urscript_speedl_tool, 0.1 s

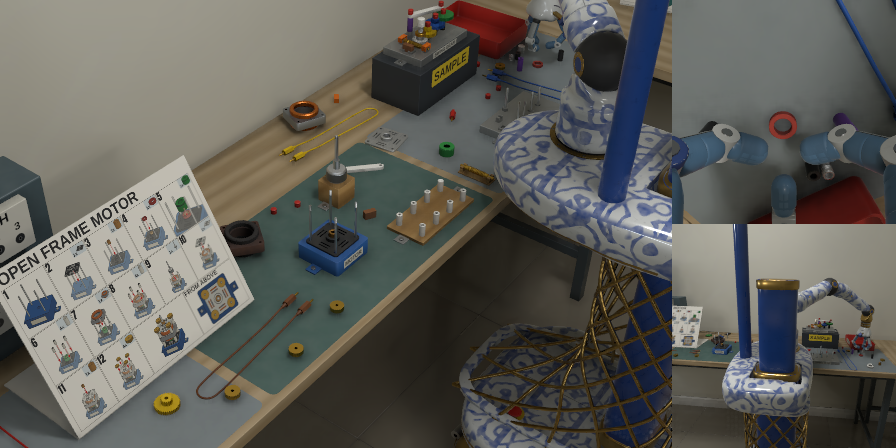R 517 1204 2281, -1 100 0, -99 -1 15, 26, tips 0 -21 132, 18 10 133, -18 10 133. Base. Camera 1257, 0 61 79, 100 0 0

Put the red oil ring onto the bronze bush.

speedl(in_tool([-0.014, -0.001, 0.156, 0.00, 0.00, 0.00]), a=5)
rq_move(201)
set_thumb([0.000, -0.031, 0.000])
set_index([0.019, 0.019, 0.001])
set_middle([-0.025, 0.022, -0.001])
set_base([0.000, 0.000, 0.00])
